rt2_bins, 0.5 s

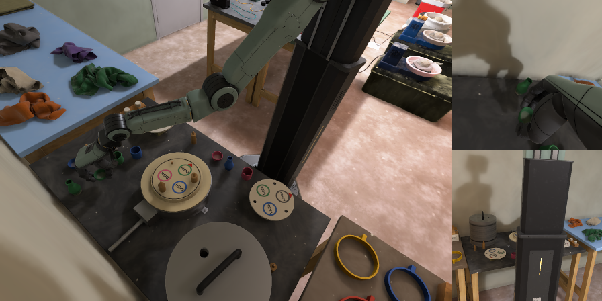R 773 -171 51, 0 0 -100, 88 -47 0, 35, tips 20 26 148, 31 76 150, 8 84 150, -13 49 72. Base. Camera 702 452 816, -41 -48 -78, -82 57 8

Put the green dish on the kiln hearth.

0 84 157 170 127 128 149 212 128 130 128 128 128 128 128 127 128 128 129 125 128 128 128
